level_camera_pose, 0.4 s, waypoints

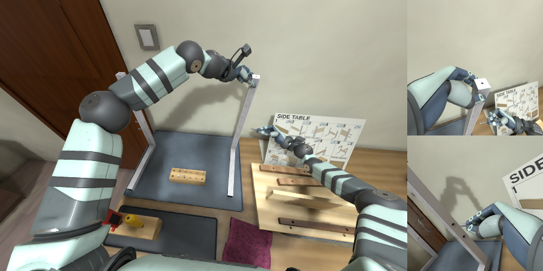R 272 479 461, -99 4 10, 10 -9 99, 0, tips 13 34 104, 20 41 105, 5 39 104, -8 36 47. L 179 237 473, 82 57 -10, -12 1 -99, 19, tips 10 -23 104, 21 -54 105, 5 -55 106, -8 -36 47. Base. Head 6 48. Camera 699, 0 74 67, 100 0 0
R568620365401504510510491599000t500500500i500500500m500500500r500500500 L545559368582557490488501401019t500500500i500500500m500500500r500500500 B500500500 E500500

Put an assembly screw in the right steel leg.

R570615365401508512511491599000t500505498i499496499m500498499 L544556368584553490488501401004t511453469i495527487m499525486
